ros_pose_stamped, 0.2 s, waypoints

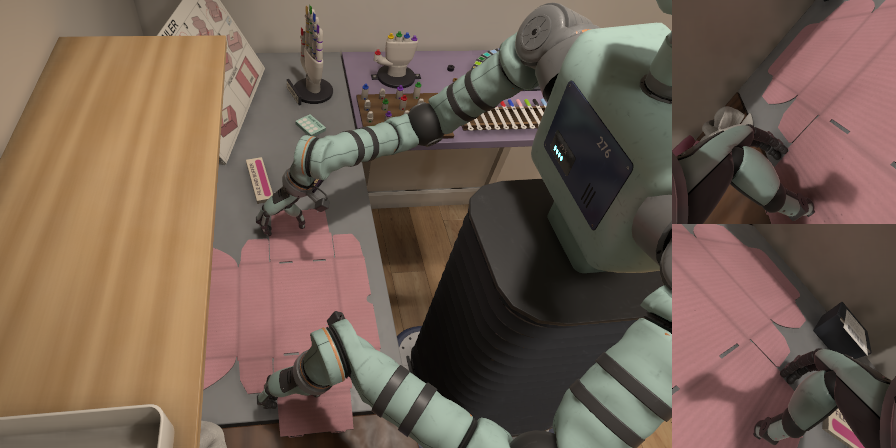R 525 -187 19, -18 0 -98, 98 -1 -18, 60, tips 13 3 104, 18 76 105, 3 76 105. L 528 180 18, -18 0 -98, -98 1 18, 60, tips 12 -3 105, 18 -75 105, 4 -76 105. Base. Camera 533 469 837, -11 -62 -77, -99 12 5
right_pose: {position: {x: 0.5248, y: -0.1865, z: 0.0187}, orientation: {x: -0.707, y: -0.702, z: 0.064, w: 0.066}}
right_gripper: {position: 0.0598}
right_thumb: {thumb_x: 0.0128, thumb_y: 0.0034, thumb_z: 0.1045}
right_index: {index_x: 0.0179, index_y: 0.0759, index_z: 0.1054}
right_middle: {middle_x: 0.0035, middle_y: 0.0757, middle_z: 0.1051}
left_pose: {position: {x: 0.5279, y: 0.1799, z: 0.0183}, orientation: {x: 0.702, y: -0.706, z: -0.065, w: 0.064}}
left_gripper: {position: 0.0602}
left_thumb: {thumb_x: 0.0123, thumb_y: -0.0026, thumb_z: 0.1049}
left_index: {index_x: 0.0175, index_y: -0.0745, index_z: 0.1053}
left_middle: {middle_x: 0.0035, middle_y: -0.0764, middle_z: 0.1049}
base: {forward: 0.0000, left: 0.0000, turn_left: 0.000}

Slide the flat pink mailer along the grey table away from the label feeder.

right_pose: {position: {x: 0.4891, y: -0.1865, z: 0.0183}, orientation: {x: -0.702, y: -0.707, z: 0.063, w: 0.061}}
right_gripper: {position: 0.0596}
right_thumb: {thumb_x: 0.0131, thumb_y: 0.0036, thumb_z: 0.1044}
right_index: {index_x: 0.0179, index_y: 0.0755, index_z: 0.1054}
right_middle: {middle_x: 0.0036, middle_y: 0.0752, middle_z: 0.1052}
left_pose: {position: {x: 0.4911, y: 0.1809, z: 0.0164}, orientation: {x: 0.701, y: -0.706, z: -0.068, w: 0.069}}
left_gripper: {position: 0.0605}
left_thumb: {thumb_x: 0.0123, thumb_y: -0.0025, thumb_z: 0.1049}
left_index: {index_x: 0.0176, index_y: -0.0743, index_z: 0.1054}
left_middle: {middle_x: 0.0035, middle_y: -0.0760, middle_z: 0.1053}
base: {forward: -0.0002, left: 0.0001, turn_left: 0.000}
